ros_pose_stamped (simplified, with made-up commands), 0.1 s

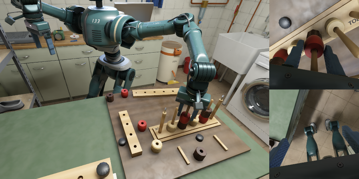R 416 21 268, 0 0 -100, 0 -100 0, 110. L 246 692 107, 0 0 -100, 15 -99 0, 42. Base. Camera 706 734 544, -66 -44 -61, -58 81 4
right_pose: {position: {x: 0.4160, y: 0.0211, z: 0.2683}, orientation: {x: 1.000, y: 0.000, z: 0.000, w: 0.000}}
right_gripper: {position: 0.1100}
left_pose: {position: {x: 0.2461, y: 0.6915, z: 0.1073}, orientation: {x: -0.997, y: -0.076, z: 0.002, w: 0.000}}
left_gripper: {position: 0.0424}
base: {forward: 0.0000, left: 0.0000, turn_left: 0.000}

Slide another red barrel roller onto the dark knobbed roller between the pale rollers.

right_pose: {position: {x: 0.4160, y: 0.0212, z: 0.2684}, orientation: {x: 1.000, y: 0.000, z: 0.000, w: 0.000}}
left_pose: {position: {x: 0.2461, y: 0.6915, z: 0.1183}, orientation: {x: -0.997, y: -0.076, z: 0.001, w: 0.000}}
left_gripper: {position: 0.0530}
base: {forward: -0.0001, left: 0.0000, turn_left: 0.000}
